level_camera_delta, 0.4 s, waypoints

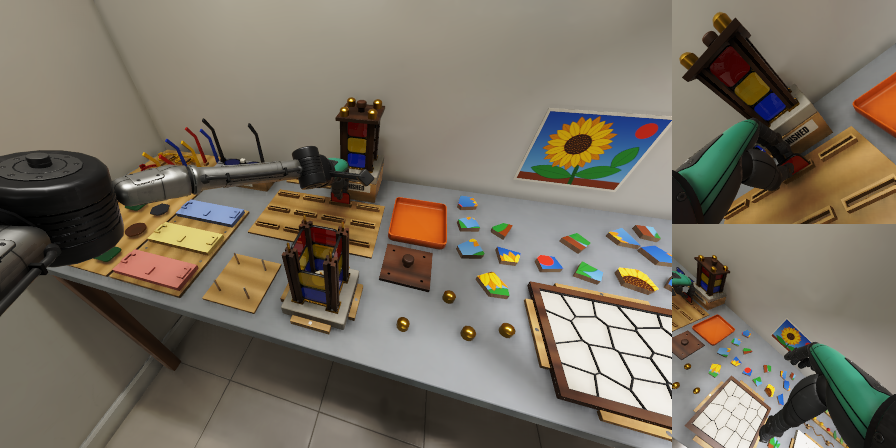R 410 44 188, 0 100 1, 16 -1 99, 96, tips 15 -12 123, 21 106 124, 4 106 125, -13 107 122, -28 104 102. L 1 416 570, 7 96 26, -27 27 -92, 0, tips 15 -38 124, 24 -54 125, 6 -54 125, -9 -40 63, -21 -39 58. Base. Head 9 33. Camera 462, -2 68 73, 100 3 0

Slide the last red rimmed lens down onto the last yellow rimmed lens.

R500500500 L500497501500500500499t501490497i499504498m500504499r500500495l501499496 B500500500
